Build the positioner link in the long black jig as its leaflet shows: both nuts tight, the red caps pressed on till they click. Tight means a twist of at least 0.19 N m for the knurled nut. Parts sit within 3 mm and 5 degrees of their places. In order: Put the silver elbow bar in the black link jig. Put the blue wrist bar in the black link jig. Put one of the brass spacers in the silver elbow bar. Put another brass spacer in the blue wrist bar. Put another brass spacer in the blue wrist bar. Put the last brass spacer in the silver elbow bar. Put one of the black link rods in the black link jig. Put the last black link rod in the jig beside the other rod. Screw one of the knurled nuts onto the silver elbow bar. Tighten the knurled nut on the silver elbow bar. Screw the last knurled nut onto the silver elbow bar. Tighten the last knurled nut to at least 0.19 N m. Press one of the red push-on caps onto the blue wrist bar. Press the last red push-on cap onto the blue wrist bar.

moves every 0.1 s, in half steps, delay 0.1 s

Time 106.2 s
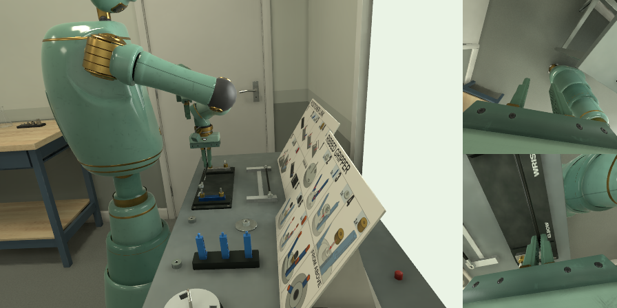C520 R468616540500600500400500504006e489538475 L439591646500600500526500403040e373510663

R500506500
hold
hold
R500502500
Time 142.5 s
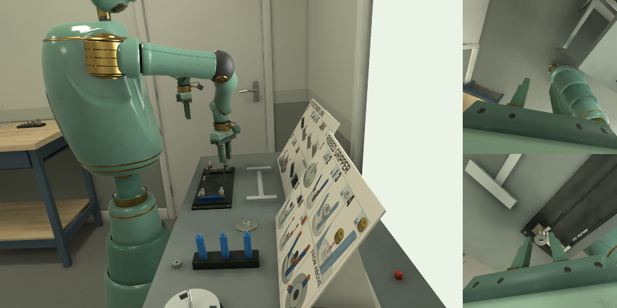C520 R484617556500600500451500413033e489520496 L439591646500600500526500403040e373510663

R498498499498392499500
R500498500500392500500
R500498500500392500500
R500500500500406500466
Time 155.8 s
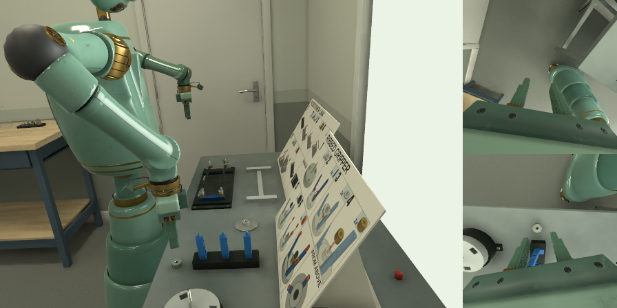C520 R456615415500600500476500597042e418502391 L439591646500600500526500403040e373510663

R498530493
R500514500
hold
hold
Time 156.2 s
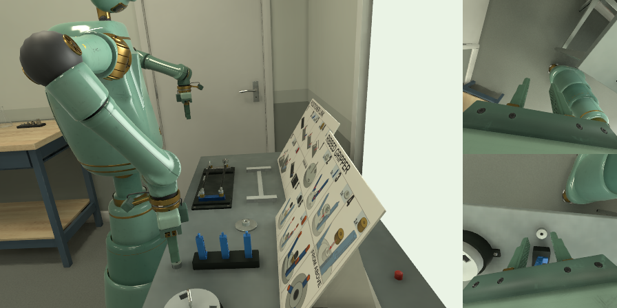C520 R455621413500600500473500596042e423505391 L439591646500600500526500403040e373510663

hold
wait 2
R500508500
R501518503
R502528505
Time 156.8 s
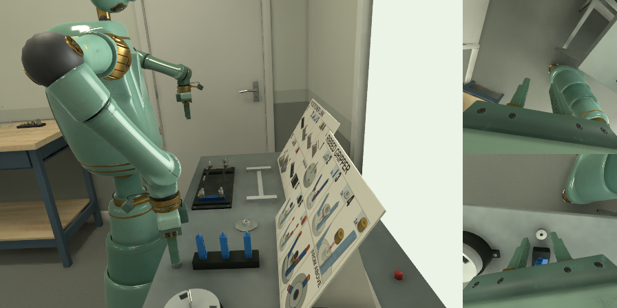C520 R455622413500600500473500596042e424505391 L439591646500600500526500403040e373510663

R500534504e542516503
R501528503e537514505
R500518500e522510504
R500508500e513504500
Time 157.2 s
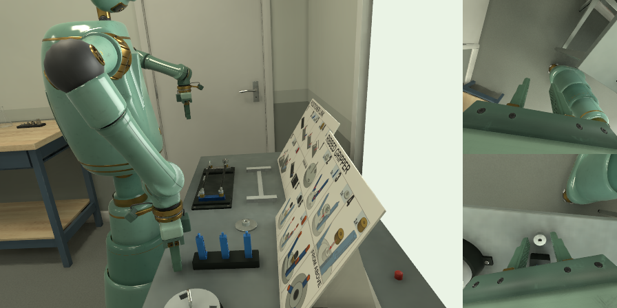C520 R456629414500600500474500596042e432508392 L439591646500600500525500403040e373509663

hold
hold
hold
R500498500500500500460
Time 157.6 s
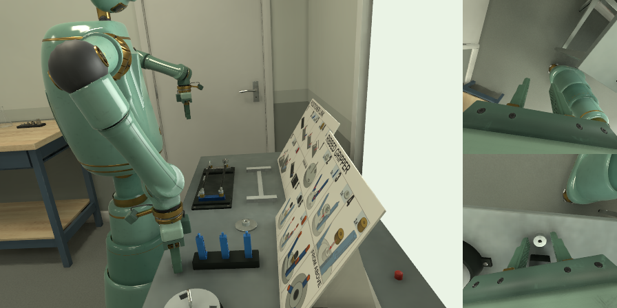C520 R456629414500600500474500596042e433509392 L439591646500600500526500403040e373510663

R500498500500500500460
R500500500500500500472
hold
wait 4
R500488500
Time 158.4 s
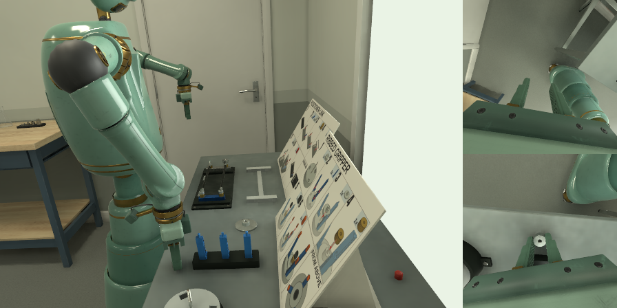C520 R456629414500600500474500596022e433509392 L439591646500600500526500403040e373510663

R499470502500498500500
R498448506500488500500
R499430515500476500500
R502420529500458500500
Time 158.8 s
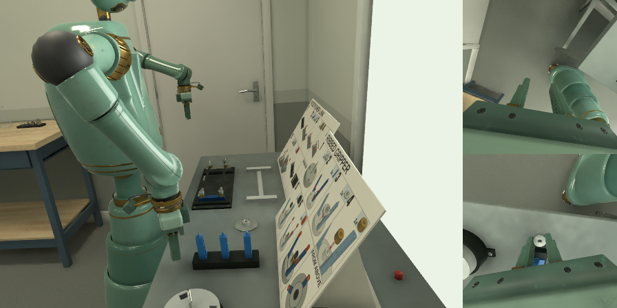C520 R456621415500600500467500595022e428505391 L439591646500600500526500403040e373510663

R507420543499440502500
R513436562499426502500
R519458580499420502500
R527478593501418503500
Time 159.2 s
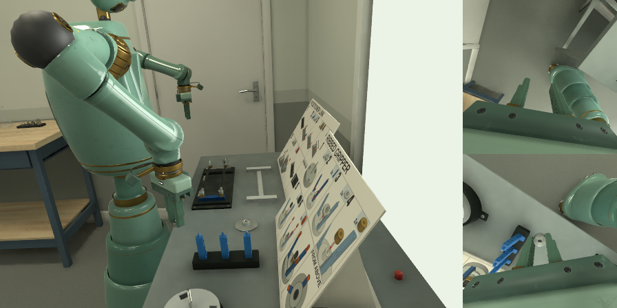C520 R458605426500600500428500569022e422497391 L439591646500600500526500403040e373510663

R530494603501416503500
R530500607500416500500
R530500607500418500500
R531500606502418501500
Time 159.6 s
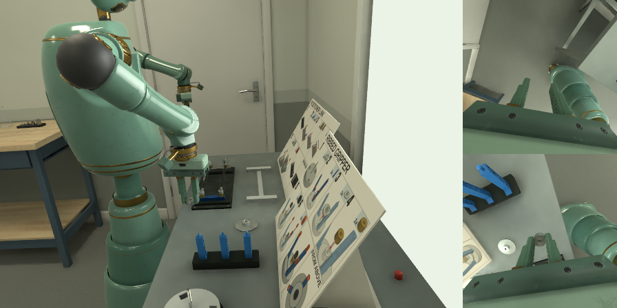C520 R464604448500600500401500512022e437507393 L439591646500600500526500403040e373510663

R528500607502418501500e589568546
R526500606500418500500
R525498605500418500500
R516500606500418500500
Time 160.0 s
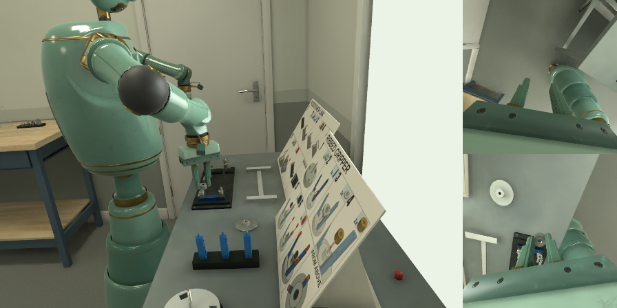C520 R470604471499600500413499450022e456522403 L439591646500600500526500403040e373510663

R507500607503418499500
R500498609503418499500
R493498609500418500500
R491498610500418500500
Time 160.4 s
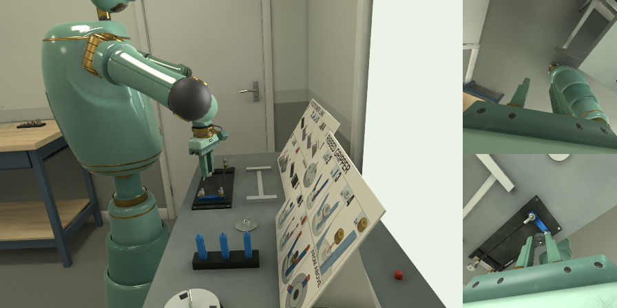C520 R472604495500600500460500409022e475531422 L439591646500600500526500403040e373510663

R491498610500418500500
R491498610502418501500
R489498609502418501500
R490498607500418500500
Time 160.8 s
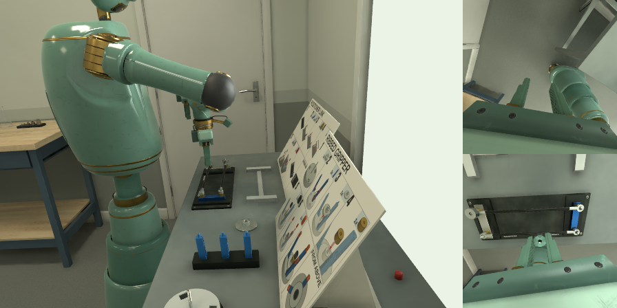C520 R470604519500600500522500402022e489532448 L439591646500600500526500403040e373510663

R492498608500418500500
R492502606502418501500
R494506602502422501500
R497514587502434501500
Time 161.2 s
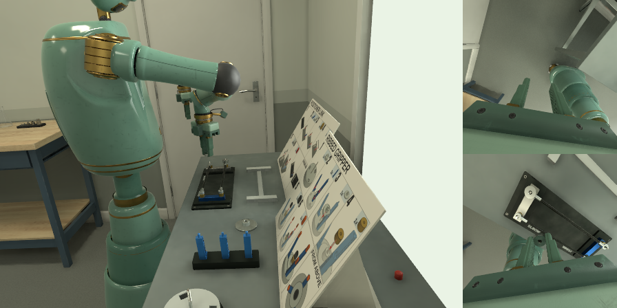C520 R468604543500600499575499434022e492528475 L439591646500600500526500403040e373510663

R501520566503448499500e484504565
R500522539503468499500e486514537
R500520517502486501500e492512516
R500512504500496500500e496510505
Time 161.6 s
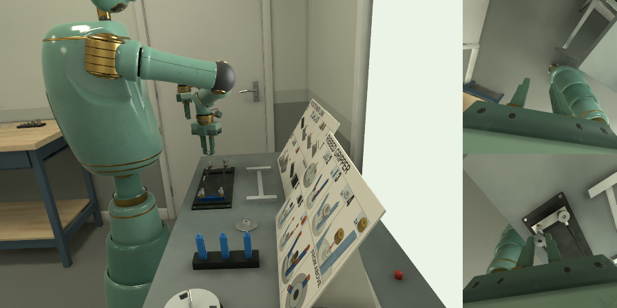C520 R468609555500600500593500462022e489528491 L439591646500600500525500403040e373510663

hold
R499500497500500500500
hold
hold
hold
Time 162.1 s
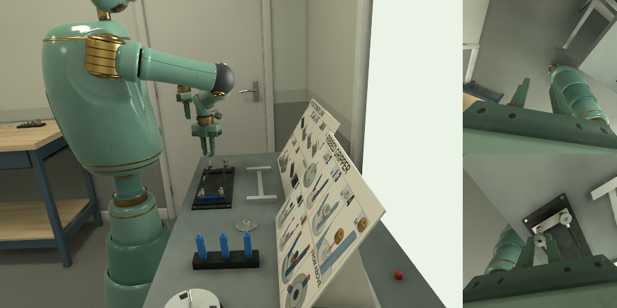C520 R468610556500600500593500464022e489529491 L439591646500600500526500403040e373510663

hold
R498500499
R496504500
R494508500
R494510500
R495508502
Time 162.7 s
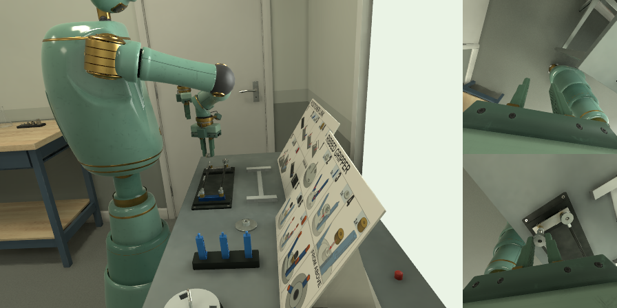C520 R468611556500600500593500464022e489530491 L439591646500600500526500403040e373510663

R497508501
R498510499
R498512499
R498510499
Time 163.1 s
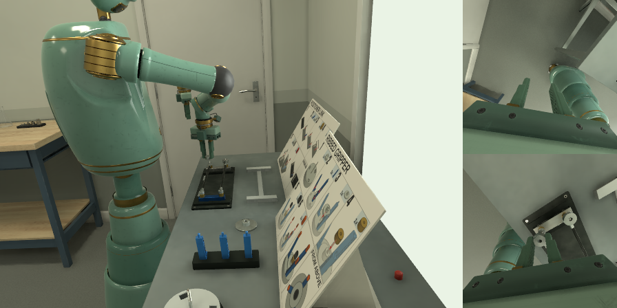C520 R467613556500600500593500463022e488531492 L439591646500600500526500403040e373510663

R498510499
R501510498
R501510498
R501514498
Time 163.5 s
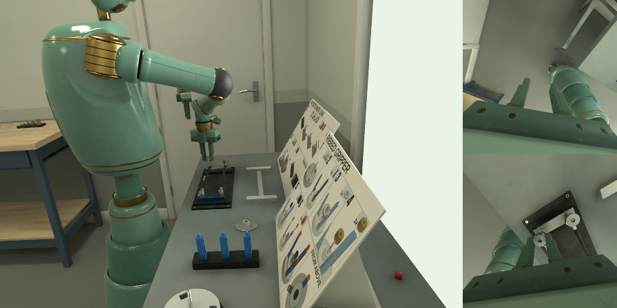C520 R467615556500600500593500464022e487532492 L439591646500600500526500403040e373510663

R501518498e496502505
R502500501500500500500e500500500
hold
R500500500
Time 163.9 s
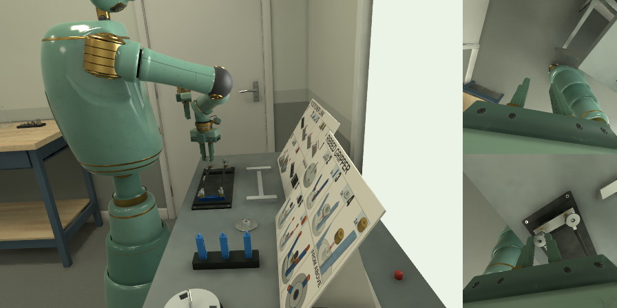C520 R467615556501600500593499464022e487532493 L439591646500600500526500403040e373510663

hold
hold
hold
R501494498
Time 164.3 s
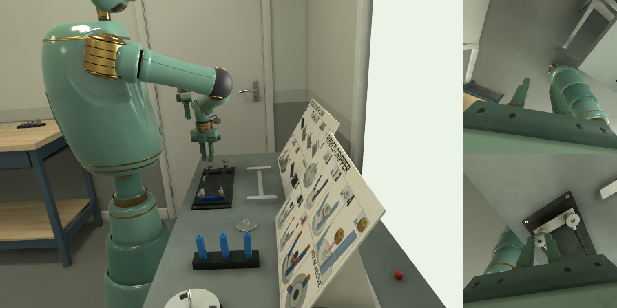C520 R467615556500600500593500464022e487532492 L439591646500600500526500403040e373510663

R501490498
R500482500
R498478499
R498482499
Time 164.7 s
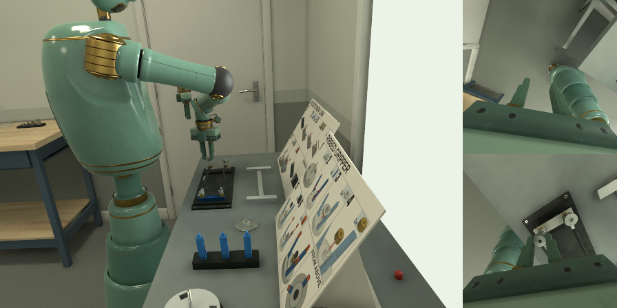C520 R467613556501600500593500464022e488531492 L439591646500600500526500403040e373510663

R500486500
hold
hold
hold
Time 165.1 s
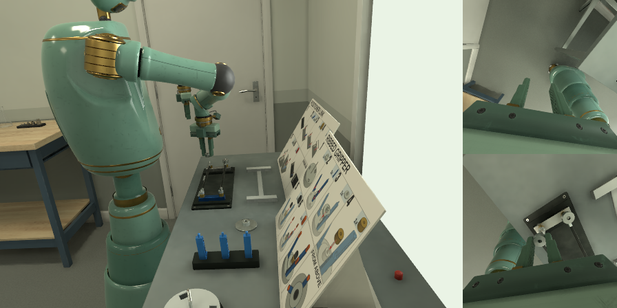C520 R467610556500600500593500464022e489529492 L439591646500600500526500403040e373510663

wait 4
R500502500
R503506499
R504508500
R505508498
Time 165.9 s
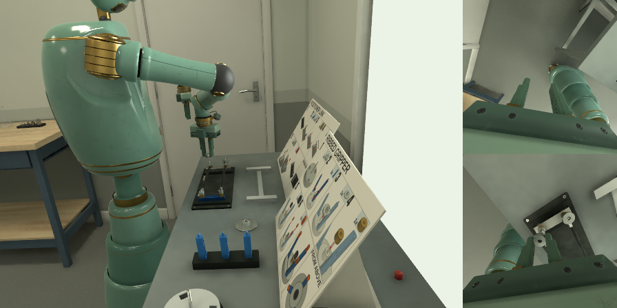C520 R467611556500600500593500464022e489529492 L439591646500600500526500403040e373510663

R505510498
R503510499
R500510500
R500510500
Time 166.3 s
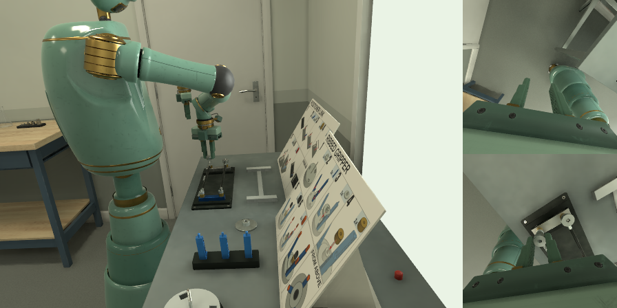C520 R468613556500600500593500464022e488531492 L439591646500600500526500403040e373510663

R498510499
R498510499
R500510500
R500510500
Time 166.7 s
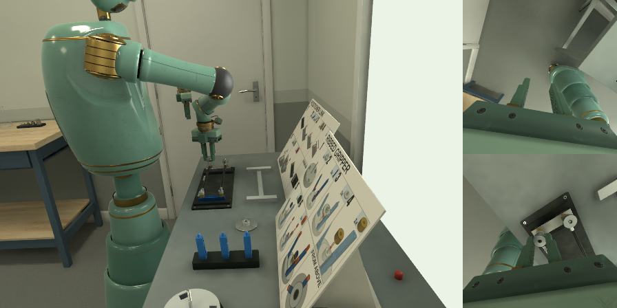C520 R468616556500600500593500464022e488532492 L439591646500600500526500403040e373510663

R498508499
hold
hold
R500504500500546500500
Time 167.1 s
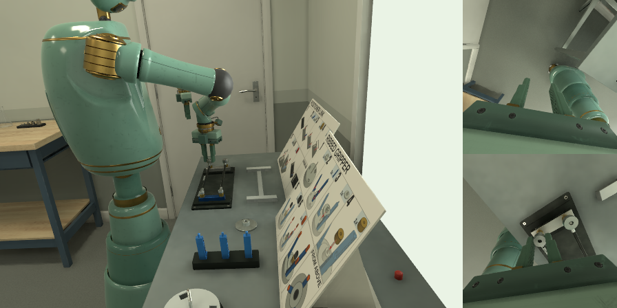C520 R468617556500600500593500464022e487533492 L439591646500600500526500403040e373510663

R498504499500592500500e490534486
R498504499500608500500
R499506497500610500500
R499506497500610500500e485540484
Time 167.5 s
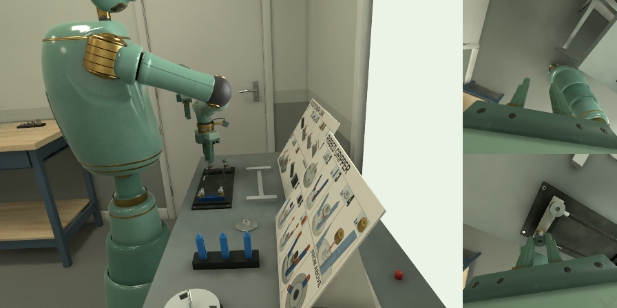C520 R468617556500600500552500415022e486538490 L439591646500600500526500403040e373510663

R499506497500610500500e488532487
R498504499500610500500e494518493
R498504499500610500500e497506497
R498504499502612501500e499502497
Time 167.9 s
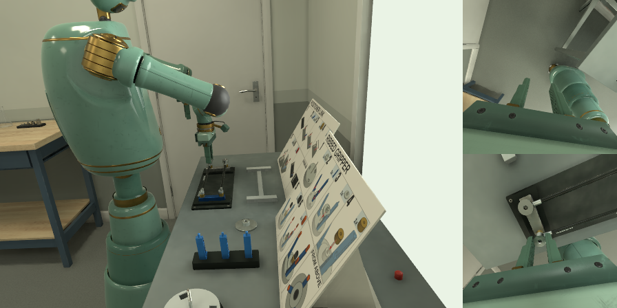C520 R468617556500600500472500404022e484543488 L439591646500600500526500403040e373510663

R498504499502610501500e499502497
R498504499499610502500e498504499
R498504499500610500500e497506497
R498504499502610501500e499504497
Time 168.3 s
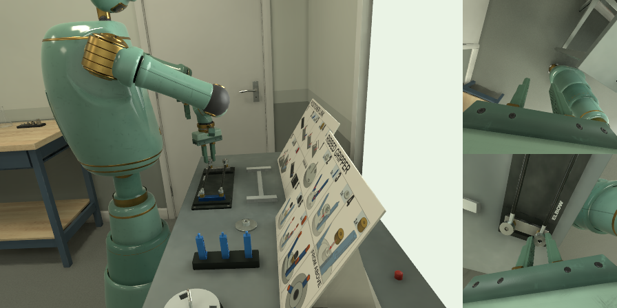C520 R468617556500600500410500456022e484543488 L439591646500600500526500403040e373510663

R498504499502610501500e501502498
R500504500500610500500e500502500
R501504498500612500500e499504497
R501504498502612501500e499500497
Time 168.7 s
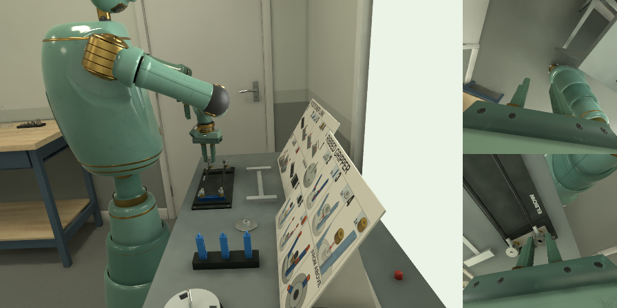C520 R468617556500600500407500537022e484544488 L439591646500600500526500403040e373510663

R501504498500610500500e498502499
R501504498500610500500e498506499
R501504498500610500500e499504497
R501504498500610500500e498502499
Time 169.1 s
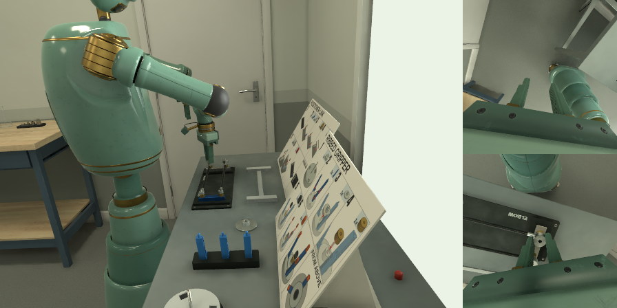C520 R468617556500600500465500594022e484544487 L439591646500600500526500403040e373510663

R501504498500610500500e500500500
R499504497500612500500e499502502
R499504497500612500500e499506497
R499504497500610500500e496506499
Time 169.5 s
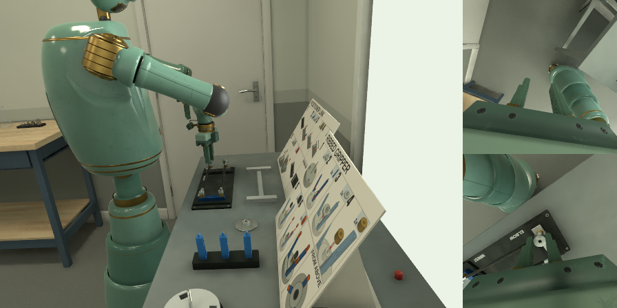C520 R468617556500600500546500589022e484544488 L439591646500600500526500403040e373510663

R499504497500602500500
R499504497500564500500
R499504497500524500500
hold
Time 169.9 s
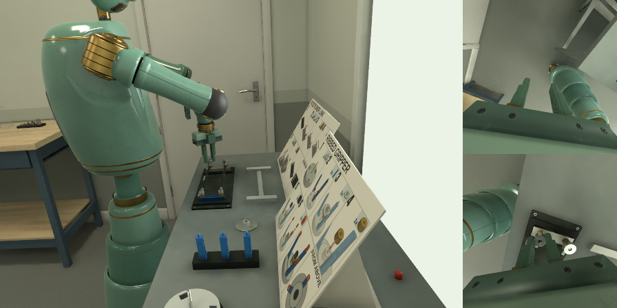C520 R468617556500600500588500548022e483546487 L439591646500600500526500403040e373510663

hold
R500500500
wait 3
R500502500500456500515
R499504497500412500512
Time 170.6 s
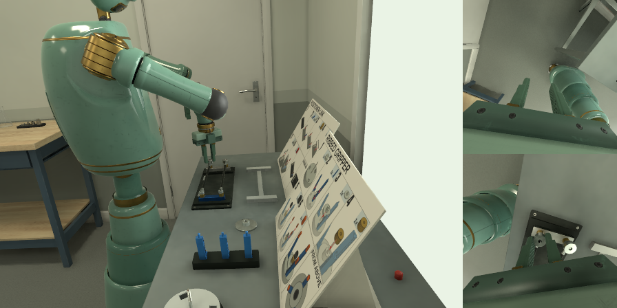C520 R468617556500600500586500551024e482546487 L439591646500600500526500403040e373510663

R501502498500398500500
R500500500500398500500
R499498502500398500500
R499498502500396500500
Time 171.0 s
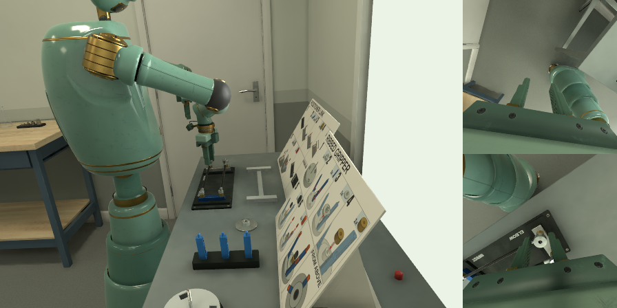C520 R468618556500600500525500597034e485540489 L439591646500600500526500403040e373510663

R500498500500396500500
R500498500502398501500
R499498502502398501500
R500498500500396500500
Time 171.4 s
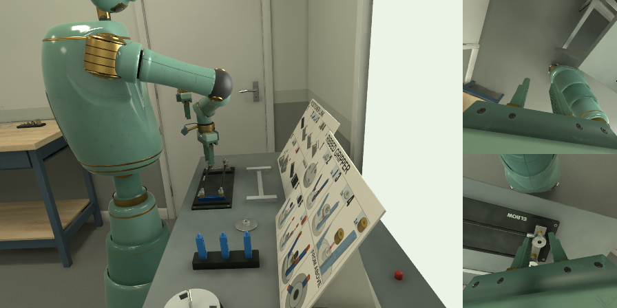C520 R468618556500600500449500586034e487533492 L439591646500600500526500403040e373510663

R500498500500396500500
R499498502500398500500
R500498500500398500500
R500498500500396500500
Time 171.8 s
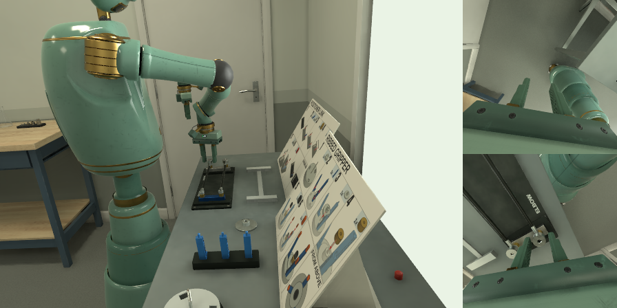C520 R468618556500600500403500524034e488527496 L439591646500600500526500403040e373510663

R498498499500396500500
R500498500500398500500
R500500500500398500500
R500500500500398500500
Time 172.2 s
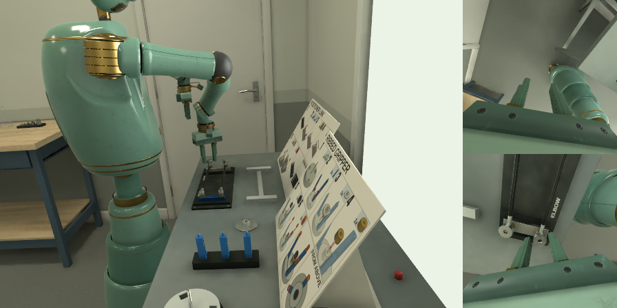C520 R468617556500600500415500448034e488521500 L439591646500600500526500403040e373510663

R498498499500396500500
R498498499500396500500
R500498500500398500500e499496504
R500500500500398500500e500502500
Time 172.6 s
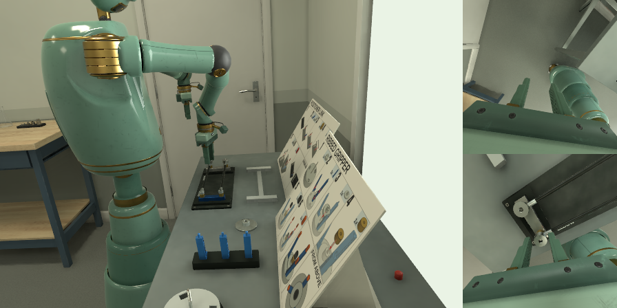C520 R468617556500600500477500403034e487516503 L439591646500600500526500403040e373510663

R501500498500396500500e501504498
R498500499501396498500
R498500499501398498500e500502500
R500498500498412499466
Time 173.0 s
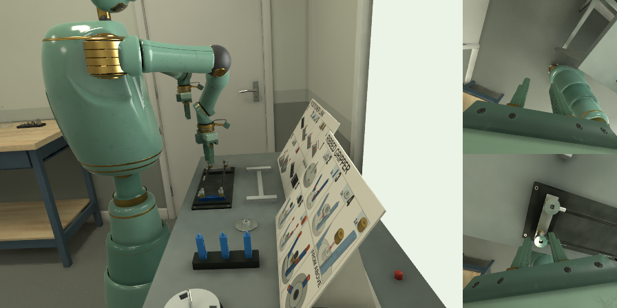C520 R468617556500600500553500415034e487516503 L439591646500600500526500403040e373510663

R501500498498486499500
R500500500500566500500e503518486
R496502500502604501500
R496502500502612501500
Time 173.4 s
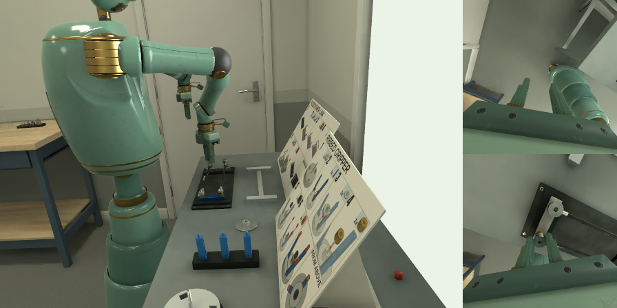C520 R469617556500600500547499412024e487518502 L439591646500600500526500403040e373510663

R496502500501612503500
R496502500501612503500
R496502500501612503500
R495502502502612501500
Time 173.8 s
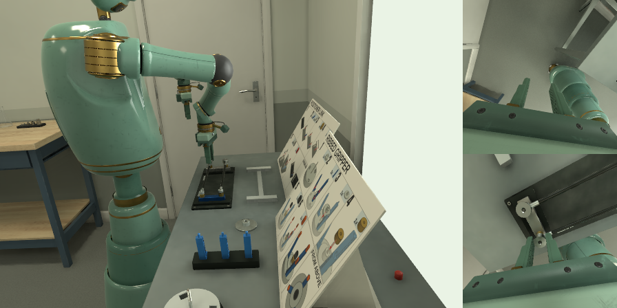C520 R469617556500600499466499406024e488523498 L439591646500600500525500403040e373509663

R497502503502612501500
R497502503502610501500
R497502503502610501500
R497502503502612501500e494542476
